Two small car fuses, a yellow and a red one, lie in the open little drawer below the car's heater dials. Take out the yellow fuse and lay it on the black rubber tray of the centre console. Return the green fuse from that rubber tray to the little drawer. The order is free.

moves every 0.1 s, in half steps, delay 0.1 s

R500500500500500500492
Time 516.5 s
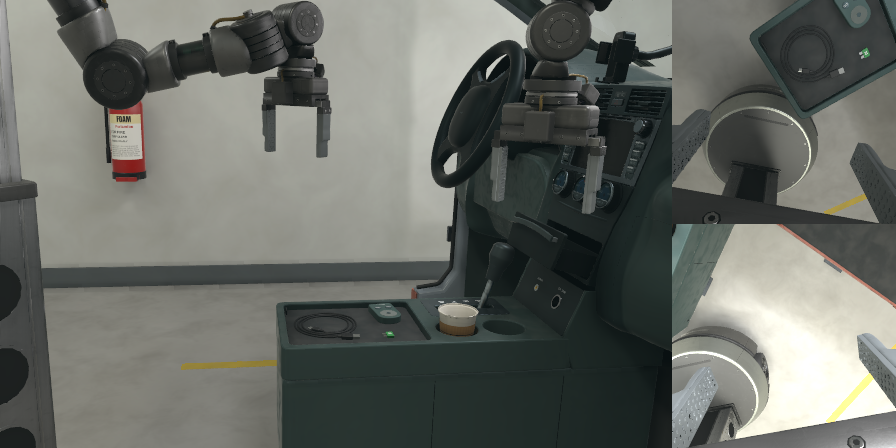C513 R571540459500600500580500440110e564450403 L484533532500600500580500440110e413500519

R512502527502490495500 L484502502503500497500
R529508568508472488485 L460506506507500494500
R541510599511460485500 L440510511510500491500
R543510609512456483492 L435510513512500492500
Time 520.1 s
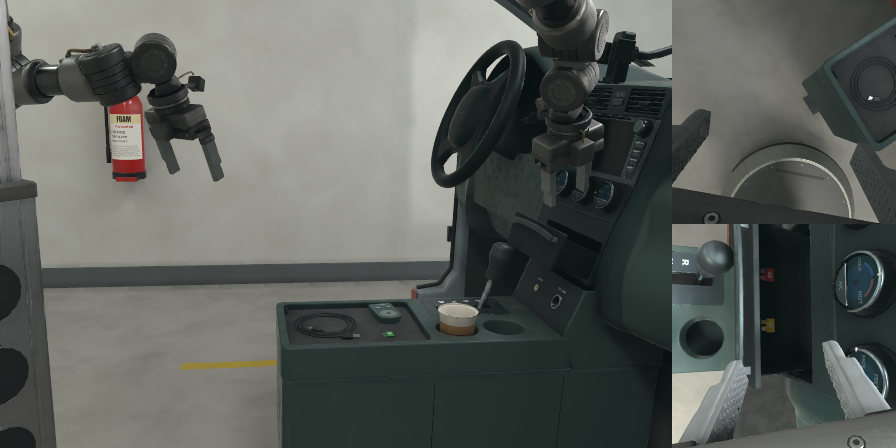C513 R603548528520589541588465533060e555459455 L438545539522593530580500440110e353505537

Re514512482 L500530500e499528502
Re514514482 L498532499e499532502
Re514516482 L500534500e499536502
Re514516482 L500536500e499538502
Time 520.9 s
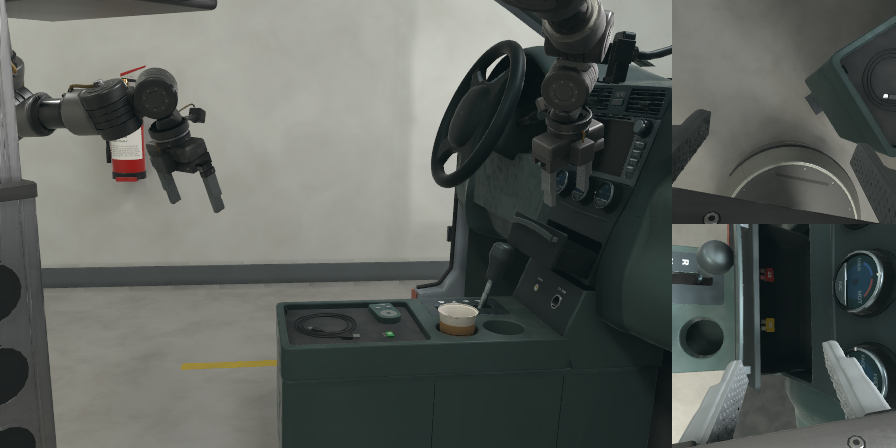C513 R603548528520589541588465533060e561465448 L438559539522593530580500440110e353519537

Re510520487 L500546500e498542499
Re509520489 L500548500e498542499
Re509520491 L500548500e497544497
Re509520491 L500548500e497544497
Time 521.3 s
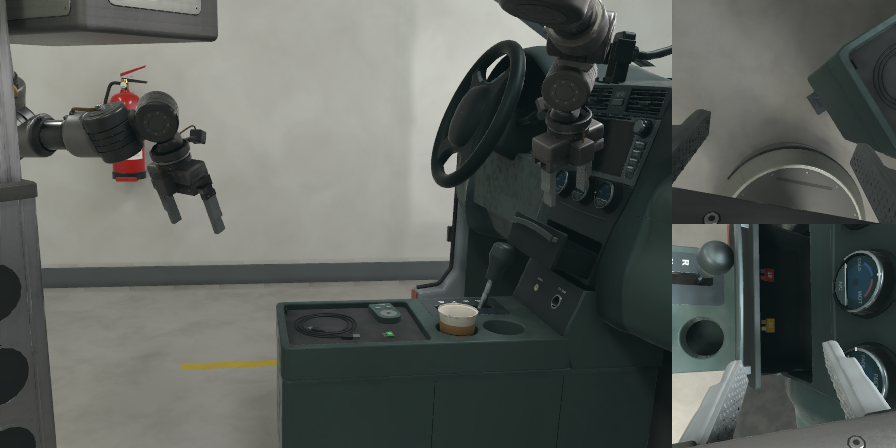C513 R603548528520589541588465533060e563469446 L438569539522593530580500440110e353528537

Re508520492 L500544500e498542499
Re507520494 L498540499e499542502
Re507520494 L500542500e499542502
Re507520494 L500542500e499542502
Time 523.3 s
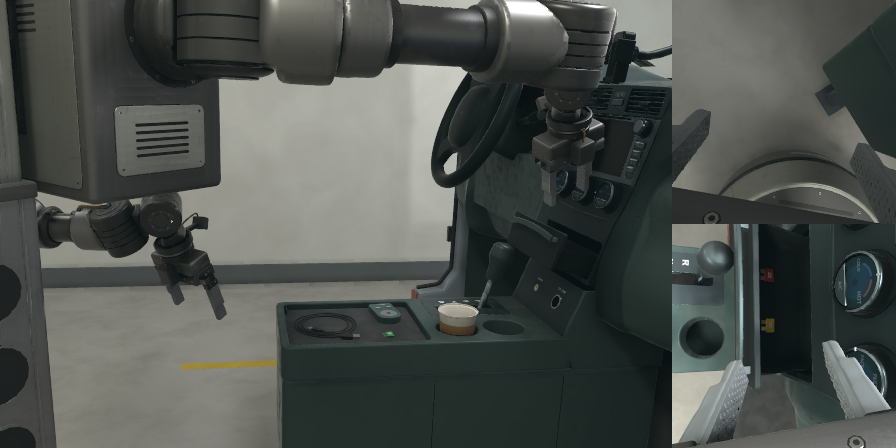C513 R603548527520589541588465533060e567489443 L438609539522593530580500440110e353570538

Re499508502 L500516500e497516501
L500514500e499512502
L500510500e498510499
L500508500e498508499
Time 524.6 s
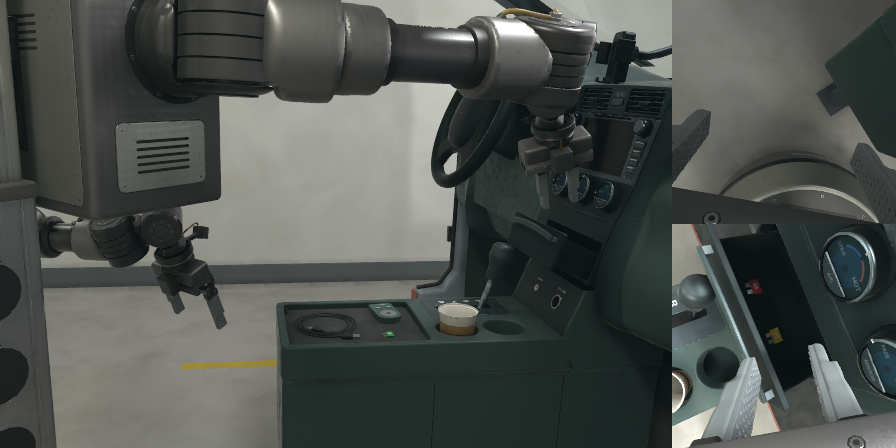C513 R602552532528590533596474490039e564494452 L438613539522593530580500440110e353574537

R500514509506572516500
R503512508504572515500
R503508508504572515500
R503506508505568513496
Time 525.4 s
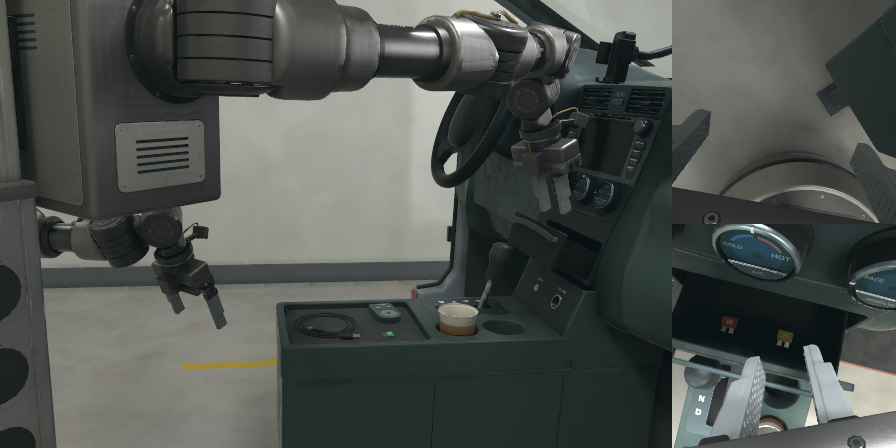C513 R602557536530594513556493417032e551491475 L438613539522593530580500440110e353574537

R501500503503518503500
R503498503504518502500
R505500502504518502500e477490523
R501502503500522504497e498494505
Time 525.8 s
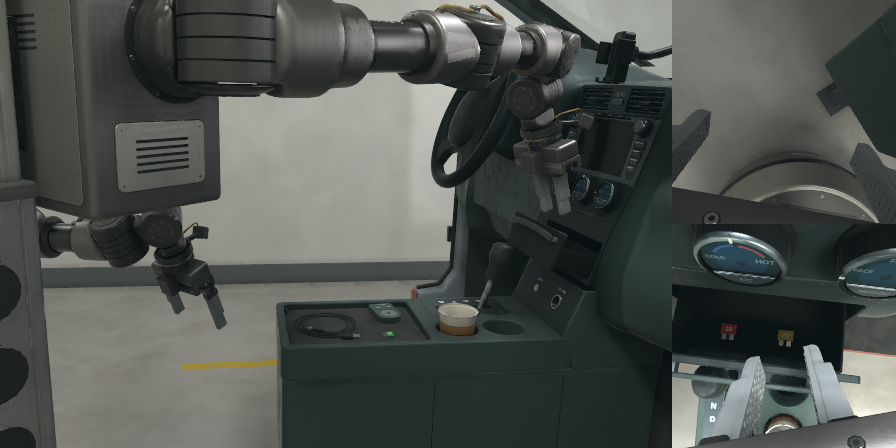C513 R603557536529595510544496410032e545489483 L438613539522593530580500440110e353574537

R501504503501528507500e512502488
R499508497500538511500e513508486
R500506500502540510500e508510488
R499504502501528507500
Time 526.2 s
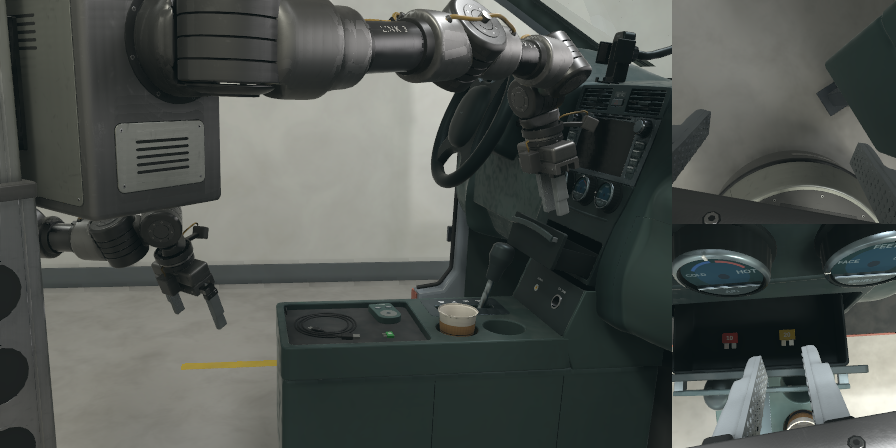C513 R603557537527596506526498404029e545488482 L439613539522593530580500440110e353574537

R499500502501514503500
hold
hold
hold
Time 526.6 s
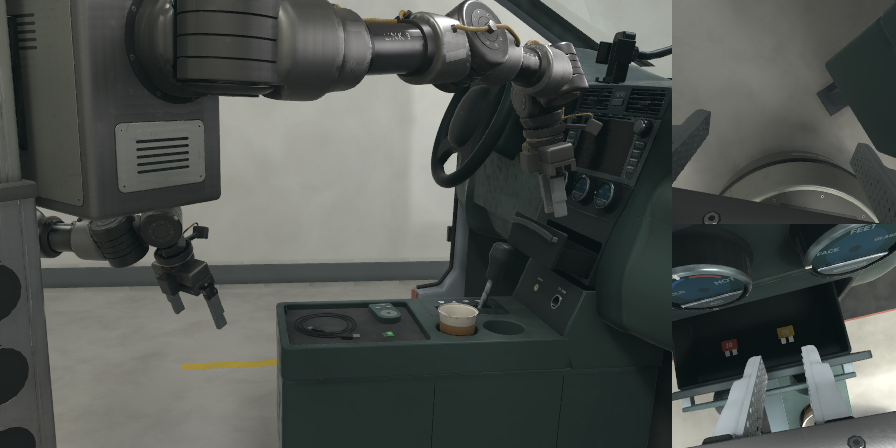C513 R603558537524597503513500401029e545489482 L438613539522593530580500440110e353574537

hold
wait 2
R503498499
hold
R500500500
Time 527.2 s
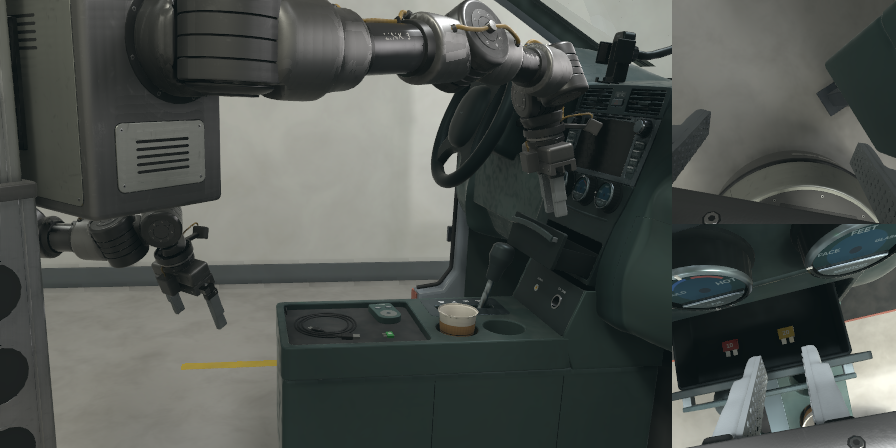C513 R603558537524597503513500401029e546489482 L438613539522593530580500440110e353574537

hold
R500506500e504514495
R509528500500498500500e514542489
R517552501e511564485
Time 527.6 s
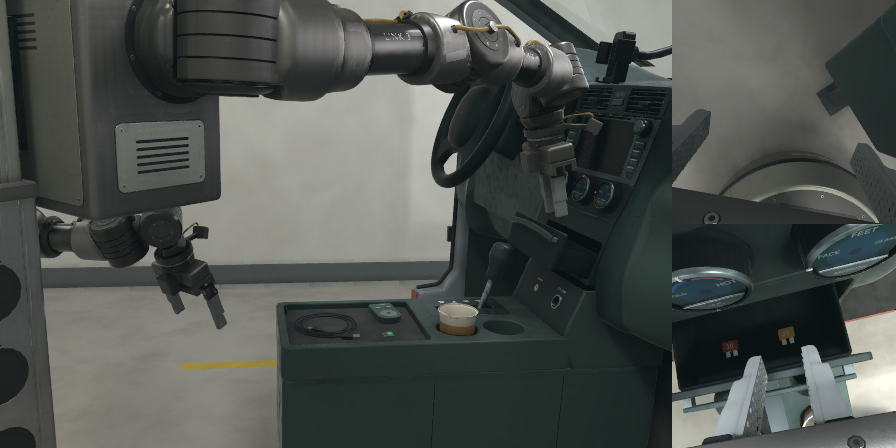C513 R603558537524597503513500401029e546489482 L438613539522593530580500440110e353574537

R520566500e507576485
R517564501e500572489
R513554501e498562490
R508544501e493546497
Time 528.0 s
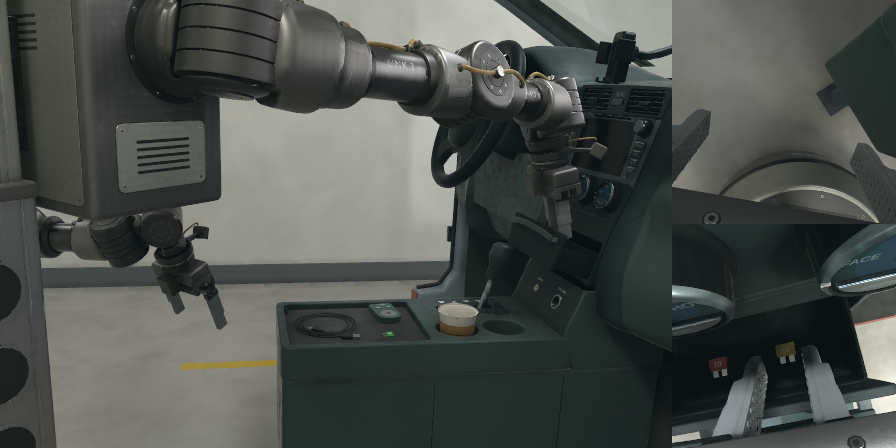C513 R607570537524597503514500401029e547503479 L439614539522593530580500440110e353574537

R505536502e491532500
R504532502e492520503
R502522501e495516502
R502514501e496514500
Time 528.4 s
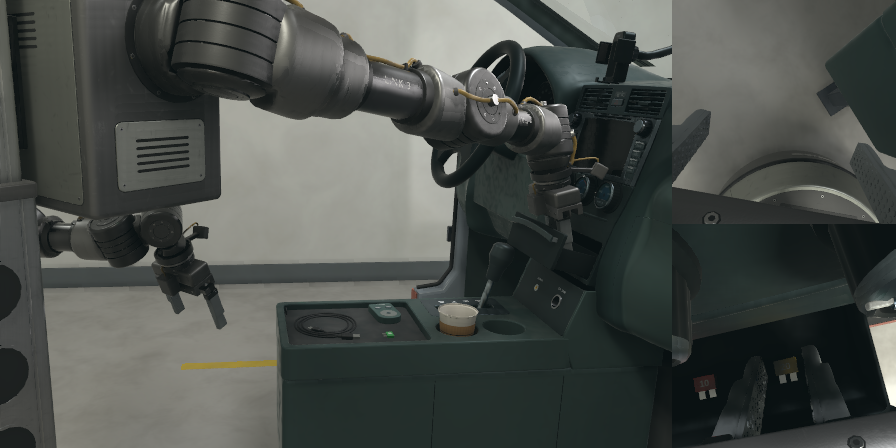C513 R608578537524597503514500401029e546510479 L438614539522593530580500440110e353574537

Re497508501
hold
hold
hold
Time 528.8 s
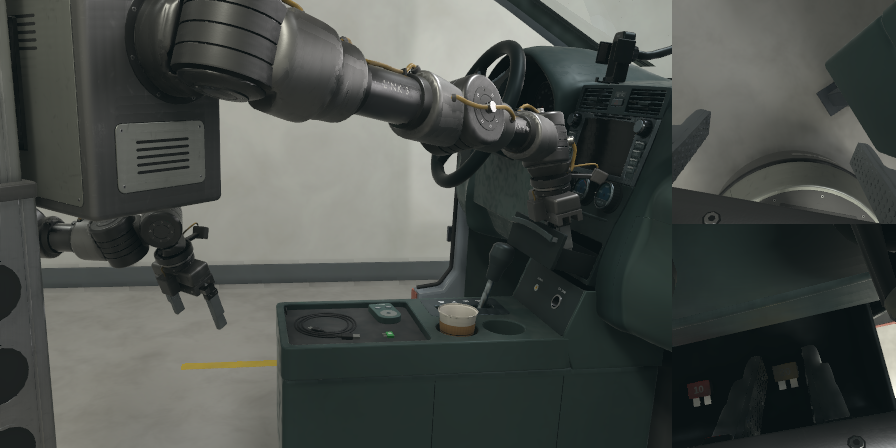C513 R608580537524597503514500401029e545512479 L438614539522593530580500440110e353574537

R500500500500500500496
hold
hold
R500498500500500500496
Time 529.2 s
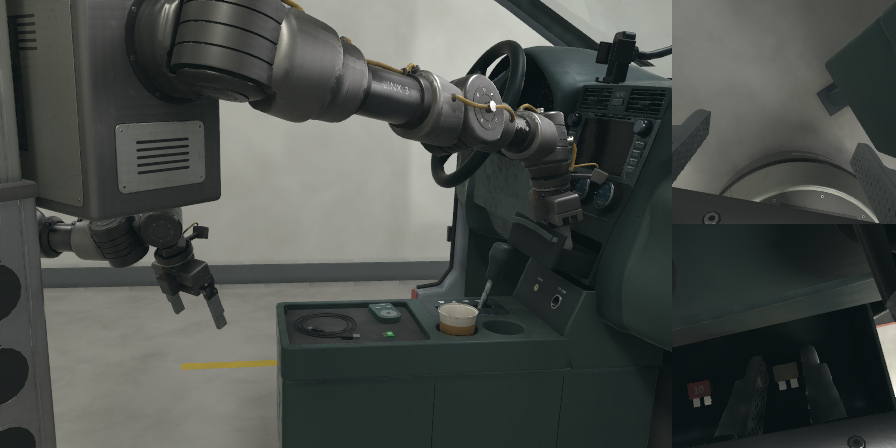C513 R608580537524597503514500401025e545512479 L438613539522593530580500440110e353574537

R500498500500500500496
R500500500500500500496
R500500500500500500496
R500500500500500500496
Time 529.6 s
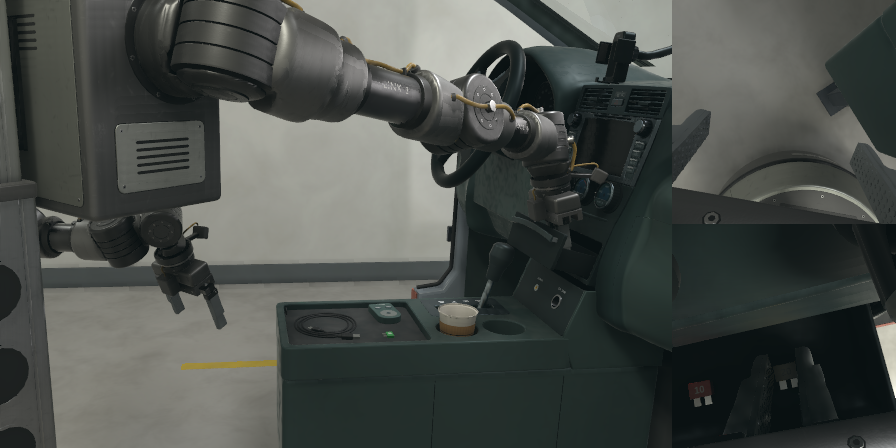C513 R608580537524597503514500401018e545512479 L438613539522593530580500440110e353574537

hold
R498500499500500500496
hold
R501500498500500500505
hold
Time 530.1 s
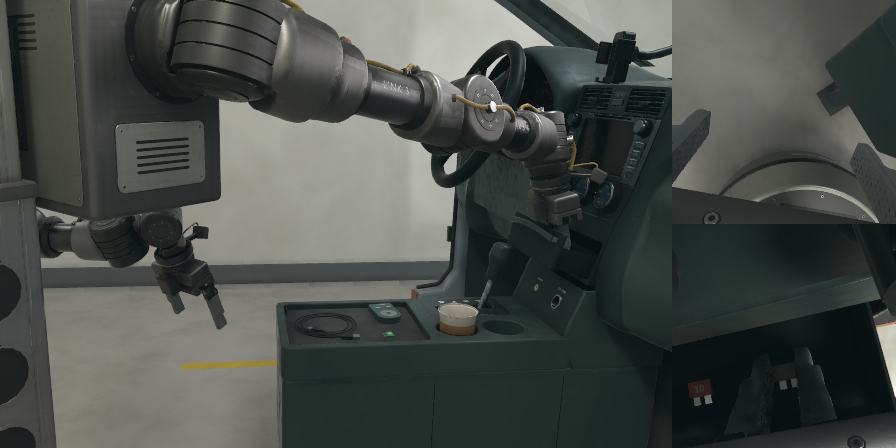C513 R608580537524597503514500401018e545512479 L438613539522593530580500440110e353574537

hold
R500498500
R499490502e501506494
R497478501e503512493
R496466500e505514489
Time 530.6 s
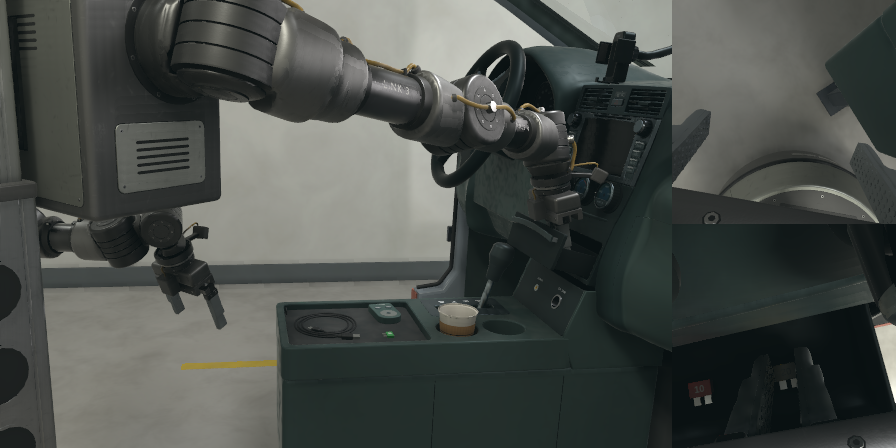C513 R608579537524597503514500401018e545512479 L438613539522593530580500440110e353574537

R496454498e506512487
R501442498e506498492
R501436498
R496430498
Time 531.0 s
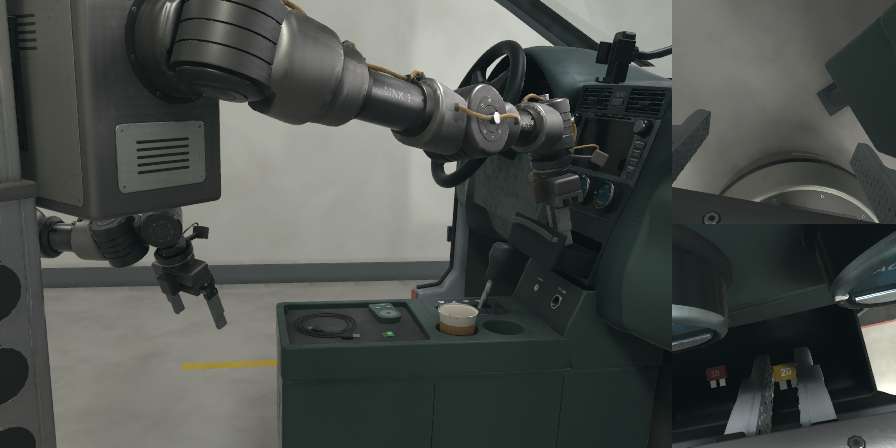C513 R608570537524597503514500401018e546514477 L439613539522593530580500440110e353574537

R492428499
R492452499
hold
hold
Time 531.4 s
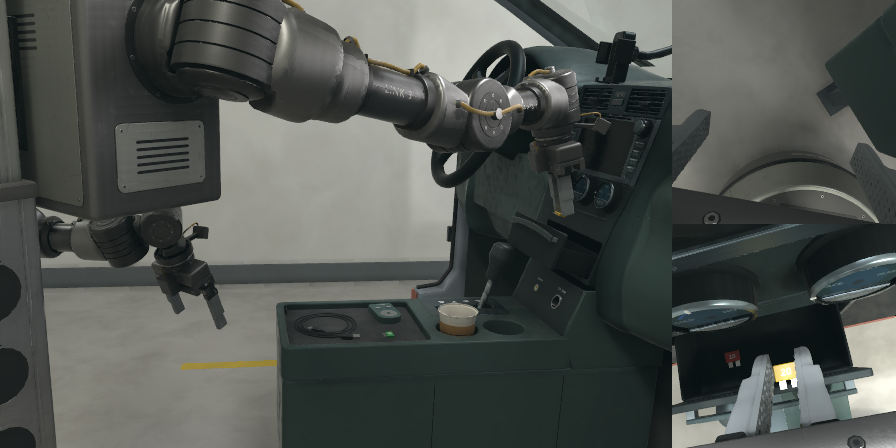C513 R607557537524597503514500401018e547512477 L438613539522593530580500440110e353574537

hold
hold
hold
L500498500
R500502500e500490500 L500490500e497490501
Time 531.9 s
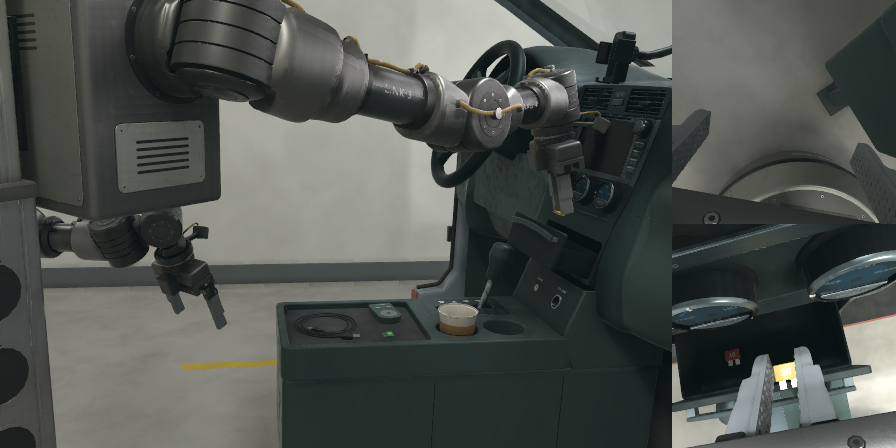C513 R606557537524597503514500401018e547512477 L438613539522593530580500440110e353574537

Re501484498 L500482500e497480501
Re499480497 L500474500e498472499
Re497482497 L498468499e498468499
Re496478498 L500462500e498462499
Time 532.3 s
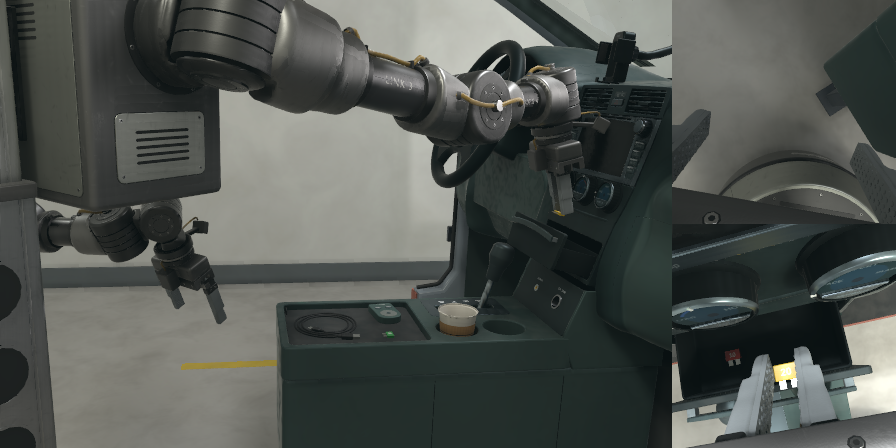C513 R606557537524597503514500401018e547508477 L438609539522593530580500440110e353569537

Re496476498 L500462500e498460499
R500500500502500501500e496474498 L500464500e498462499
R500500500e498478499 L498468499e498468499
Re497482501 L500474500e499476502
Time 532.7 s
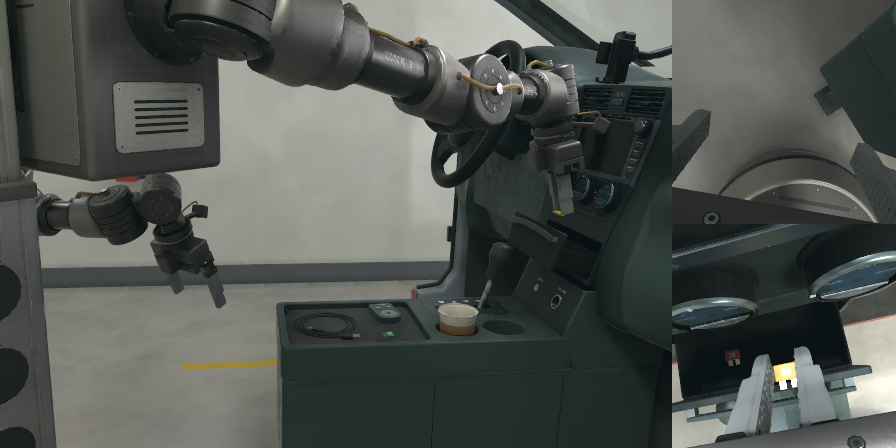C513 R606557537524597503514500401018e546504476 L438602539522593530580500440110e353563537

L500484500e499484502
L500492500e499492502
Le500498500
hold
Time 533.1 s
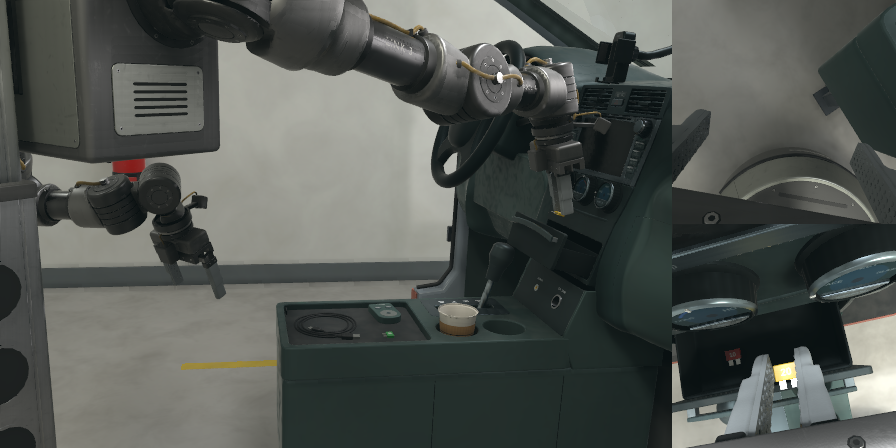C513 R606557537524597504514500401018e546502476 L438599539522593530580500440110e353559537

hold
R468502499504498495500
R436504496509496489500e472614470
R417516485513494486500
R408526481512494488500
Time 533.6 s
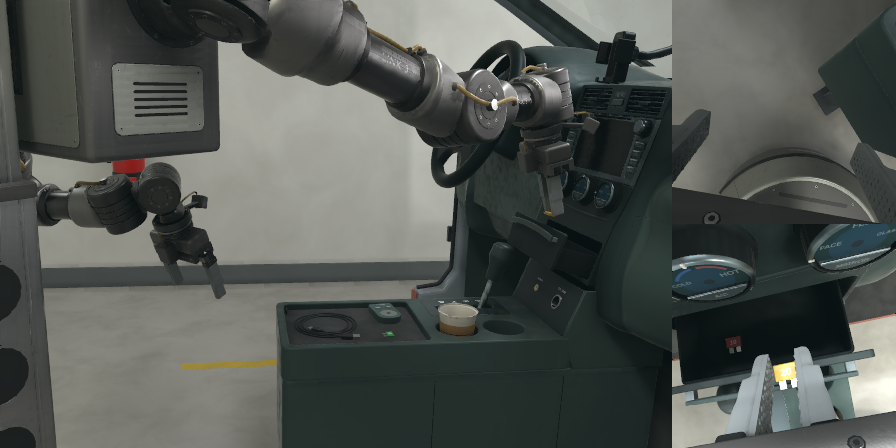C513 R600558537527596507516503401018e544513473 L438599539522593530580500440110e353559537

R399540475509496489500
R398544472509496489500
R398550472509496491500
R399558475506496492500
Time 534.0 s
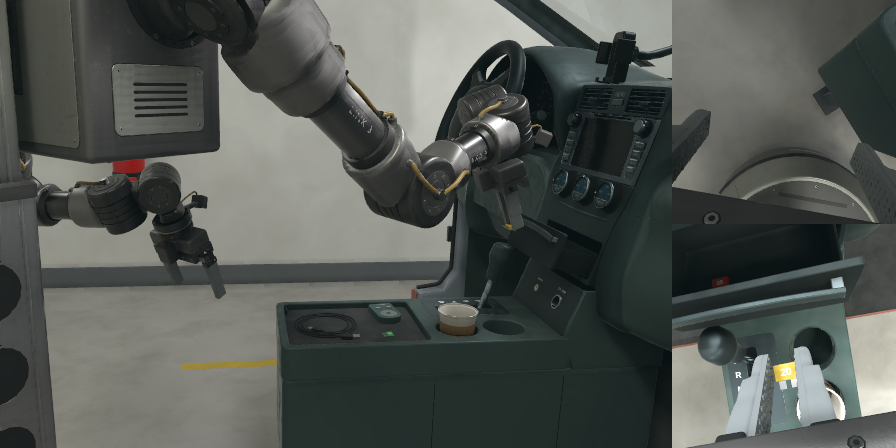C513 R581564532535592517520510403018e526539469 L438599539522593530580500440110e353559537

R402566480501498492500
R406570485497498492500
R411574489492498492500
R413578490492498494500
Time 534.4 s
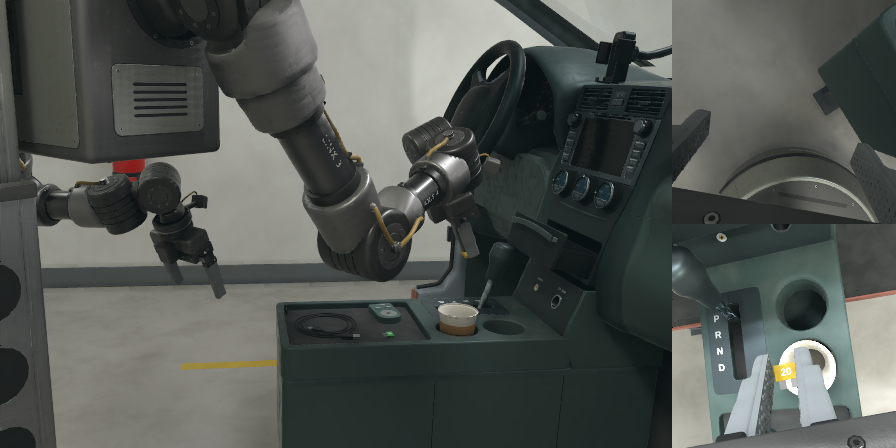C513 R561577528541589519523510403018e512554459 L438598539522593530580500440110e353559537

R415580490492498494500e499516462
R421578491494498495500
R436578496494498495500
R459580495495498498500
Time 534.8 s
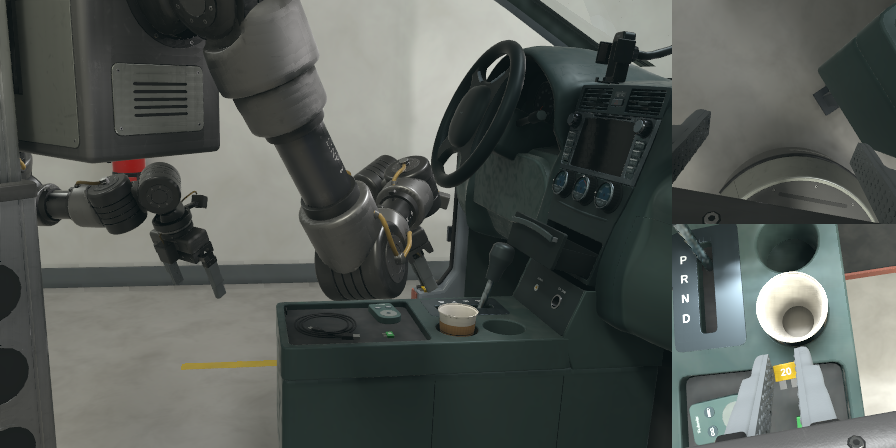C513 R544593526546588514524503403018e513558450 L438598539522593530580500440110e353559537

R482570496496500498500
R495558498
R500540500
R502526501
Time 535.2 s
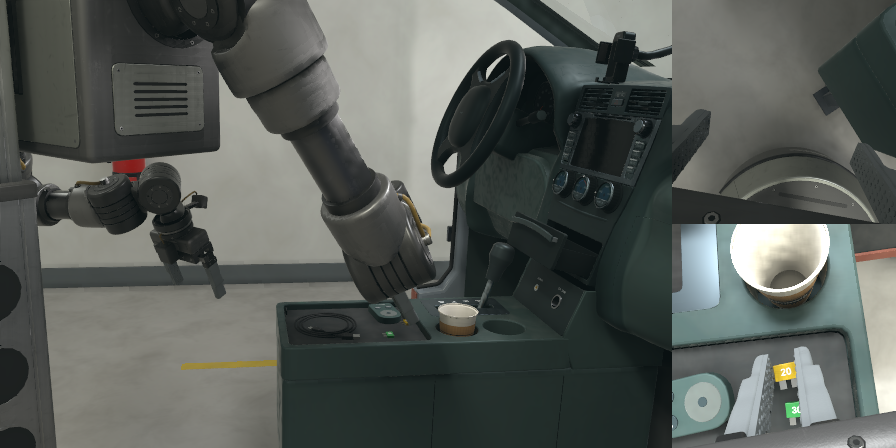C513 R538607525548587512524500403018e521554448 L438599539522593530580500440110e353559537

R502514501
hold
hold
hold
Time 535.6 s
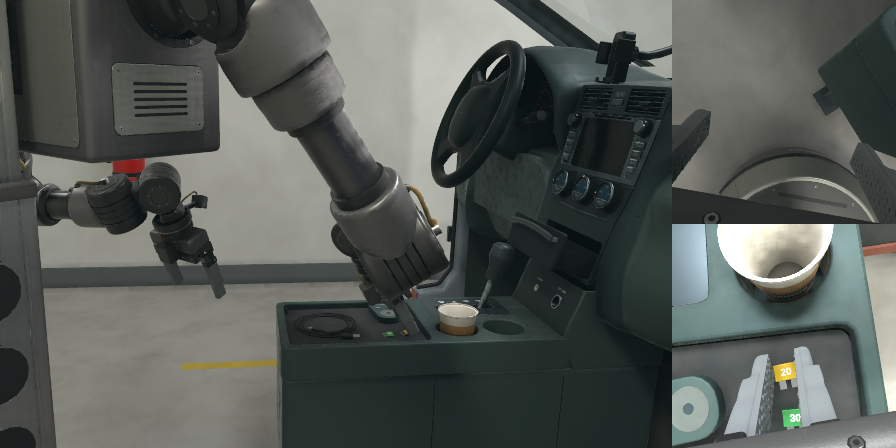C513 R538611525547587512524500403018e524553448 L438598539522593530580500440110e353559537

hold
R500500500500500500510
hold
hold
R500498500
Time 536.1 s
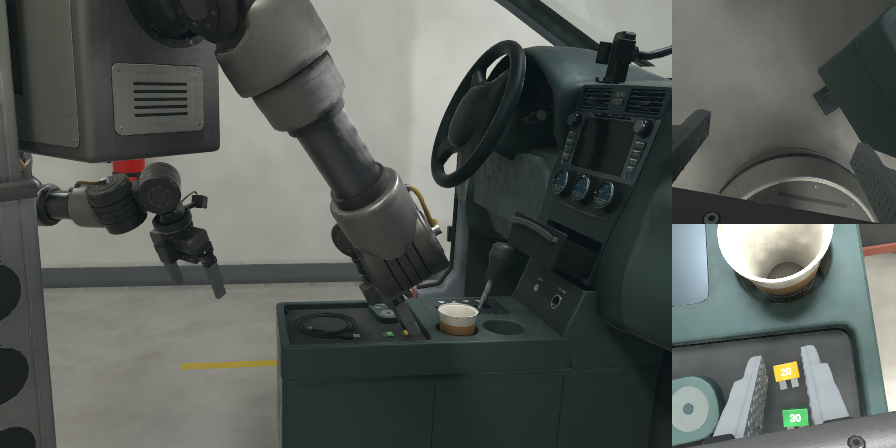C513 R538611525547587512524500403028e524553448 L438598539522593530580500440110e353559537

R500492500
R497482501
R492474499500502500500
R481474494501506498500
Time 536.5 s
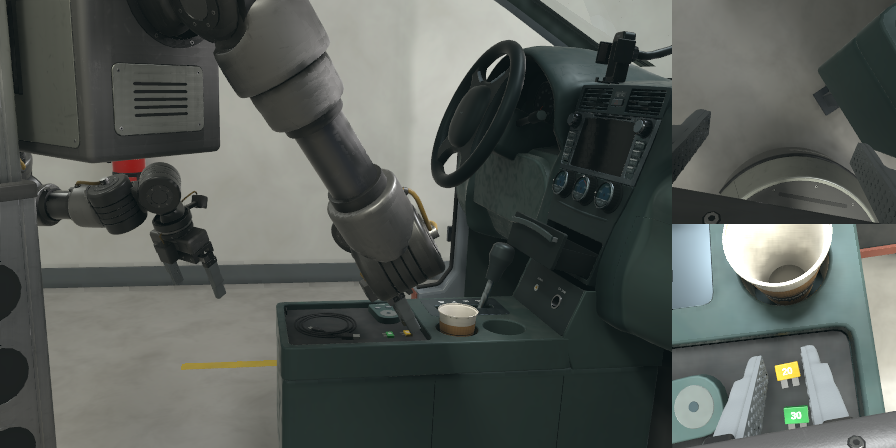C513 R538609525547587512524500403028e523554447 L438598539522593530580500440110e353559537

R470480489502510496504
R461488485502514495500
R464494486502512495500
R481498494
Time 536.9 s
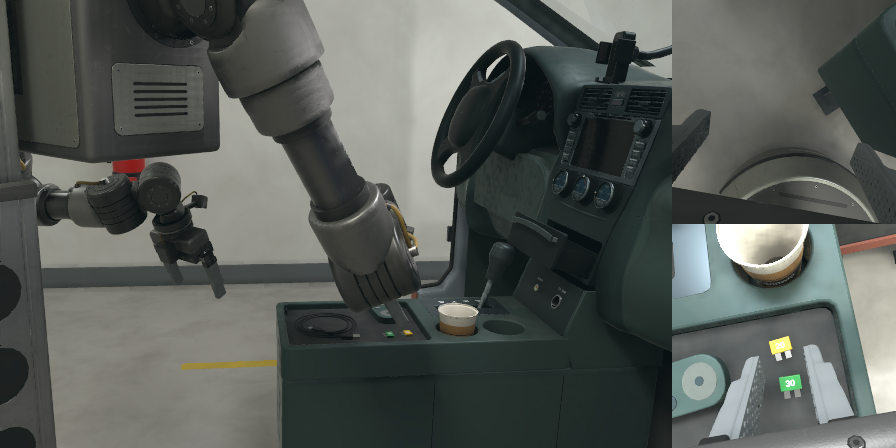C513 R531605522550586510517501401032e516558446 L438598539522593530580500440110e353559537

hold
hold
hold
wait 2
R499518502501502498500
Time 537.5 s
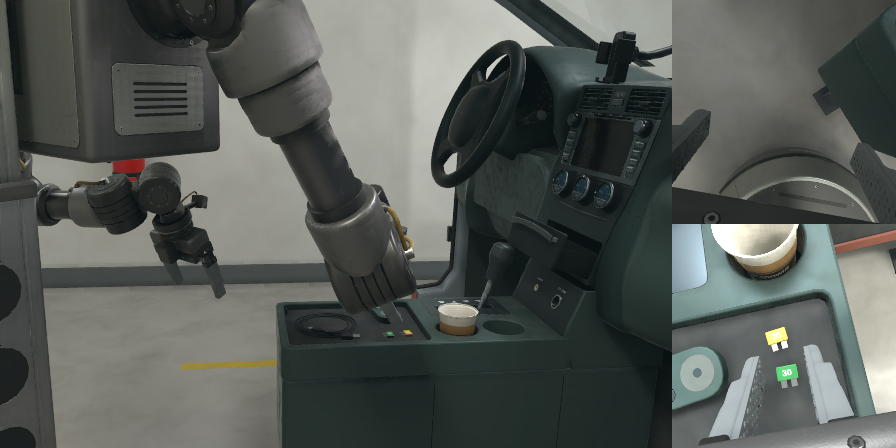C513 R530605522551586509516501401032e514558446 L438598539522593530580500440110e353559537

R498534504502502496500
R502534501502502496500
R500520500
R500508500
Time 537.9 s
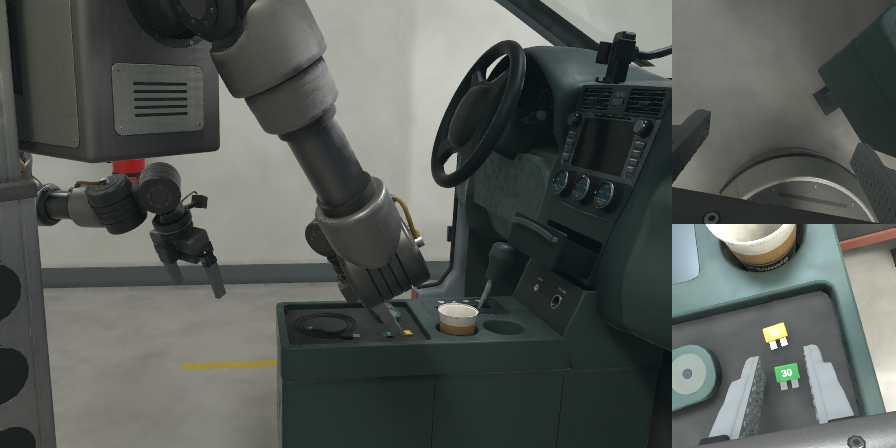C513 R530611522553584509514502401032e519556447 L438599539522593530580500440110e353559537

hold
hold
R500500500500500500496
hold
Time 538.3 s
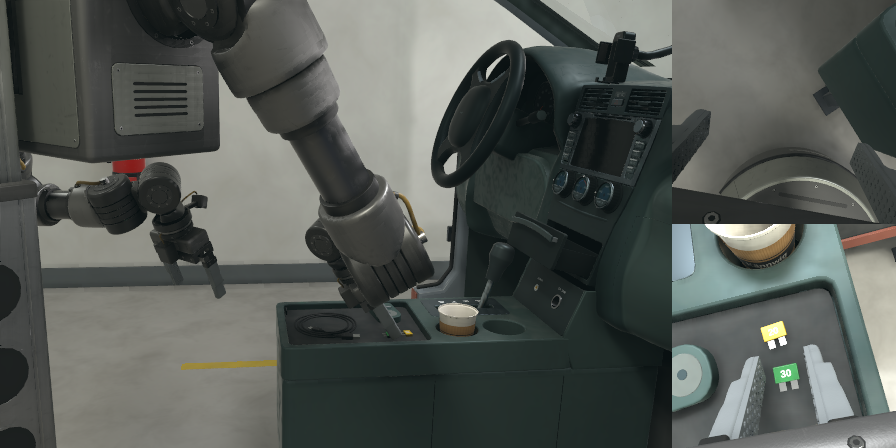C513 R530611522553584509514502401032e519556447 L438598539522593530580500440110e353559537

R500500500500500500496
R500500500500500500496
hold
R501500498500500500496
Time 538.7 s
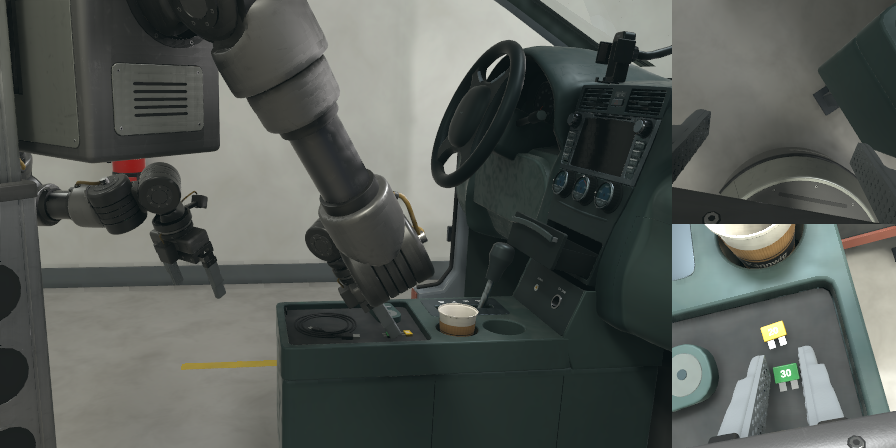C513 R530611522553584509514502401024e519555447 L438598539522593530580500440110e353559537

hold
R500500500500500500496
hold
R500500500500500500496
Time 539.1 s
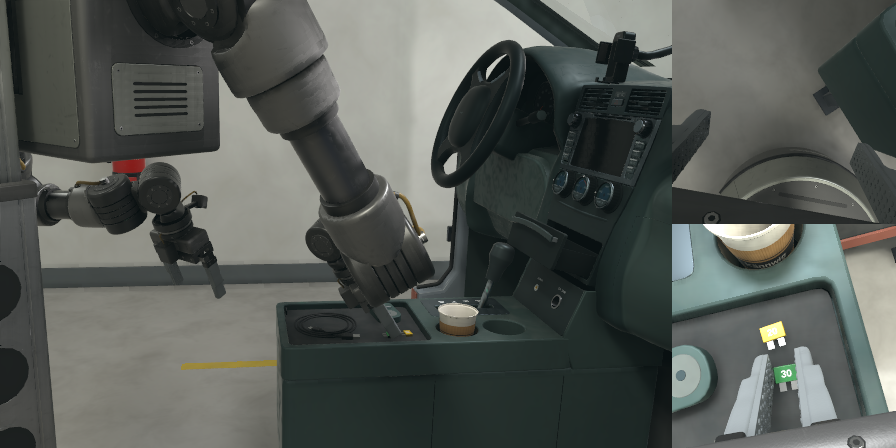C513 R530612522553584509514502401018e519555447 L438598539522593530580500440110e353559537

hold
R498500499500500500496
hold
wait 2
R504480502501498503500
